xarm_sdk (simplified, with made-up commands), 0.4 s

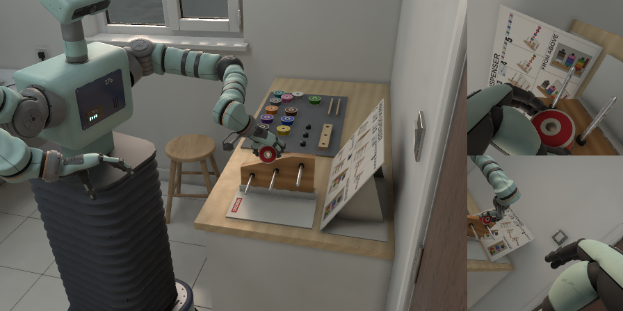R 398 -304 339, 35 36 -87, 61 61 50, 81, tips 13 -10 103, 18 89 104, 3 90 105. L 550 170 201, -16 42 -89, -94 -35 0, 50, tips 14 -10 105, 17 -72 105, 3 -73 105. Base. Camera 1052 -867 875, -44 74 -51, 87 49 -5
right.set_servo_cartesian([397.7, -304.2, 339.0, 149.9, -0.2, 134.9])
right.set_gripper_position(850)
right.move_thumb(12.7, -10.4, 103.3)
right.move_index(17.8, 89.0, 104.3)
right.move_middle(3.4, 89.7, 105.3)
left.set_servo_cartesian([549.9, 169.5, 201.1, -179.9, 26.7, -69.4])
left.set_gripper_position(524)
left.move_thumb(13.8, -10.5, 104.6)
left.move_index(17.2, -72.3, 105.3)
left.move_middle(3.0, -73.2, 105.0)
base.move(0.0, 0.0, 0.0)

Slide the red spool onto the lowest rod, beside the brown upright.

right.set_servo_cartesian([397.6, -303.9, 339.1, 149.9, -0.2, 134.9])
right.move_thumb(12.6, -10.3, 103.3)
right.move_middle(3.4, 89.6, 105.3)
left.set_servo_cartesian([520.7, 99.4, 150.7, -186.1, 42.2, -78.5])
left.set_gripper_position(368)
left.move_thumb(12.8, -24.5, 102.6)
left.move_index(17.5, -64.0, 104.5)
left.move_middle(3.3, -67.2, 104.4)
base.move(0.0, -0.1, 0.0)
